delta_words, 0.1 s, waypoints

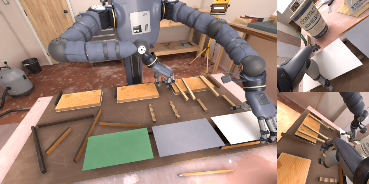R 102 379 521, 0 100 0, 100 0 -7, 24, tips 15 27 124, 24 66 125, 6 66 125, -10 40 66, -21 39 60. L 385 426 296, 0 100 0, -15 0 99, 96, tips 15 29 113, 21 -122 114, 4 -122 115, -13 -124 111, -28 -117 92. Base. Camera 482, -4 63 78, 100 6 0

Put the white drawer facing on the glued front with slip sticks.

R ccw 1 open 1t500500500i500500500m500500500r500500500l500500499 L right 1 down 12t500488507i500513508m500512508r500512508l500512510 B501500500
